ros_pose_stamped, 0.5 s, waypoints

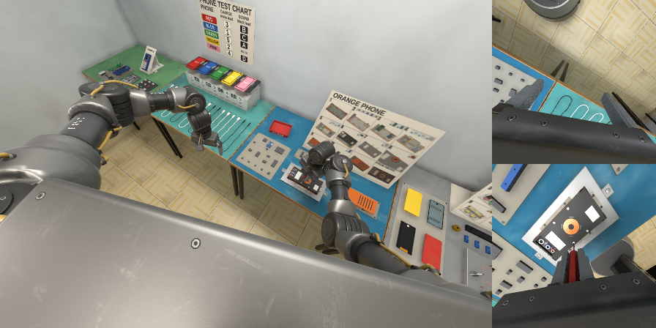R 548 -170 99, 0 0 -100, -75 -66 0, 16. L 533 315 169, 0 0 -100, 0 100 0, 110. Base. Camera 115 18 842, 50 13 -86, 26 -97 0
right_pose: {position: {x: 0.5476, y: -0.1695, z: 0.0988}, orientation: {x: -0.910, y: 0.414, z: 0.001, w: 0.000}}
right_gripper: {position: 0.0159}
left_pose: {position: {x: 0.5328, y: 0.3145, z: 0.1693}, orientation: {x: 0.000, y: -1.000, z: 0.000, w: 0.000}}
left_gripper: {position: 0.1100}
base: {forward: 0.0000, left: 0.0000, turn_left: 0.000}

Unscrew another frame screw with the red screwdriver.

right_pose: {position: {x: 0.5482, y: -0.1691, z: 0.0985}, orientation: {x: -0.558, y: 0.830, z: -0.001, w: 0.000}}
right_gripper: {position: 0.0004}
left_pose: {position: {x: 0.5329, y: 0.3143, z: 0.1692}, orientation: {x: 0.000, y: -1.000, z: 0.000, w: 0.000}}
base: {forward: 0.0002, left: 0.0000, turn_left: 0.000}
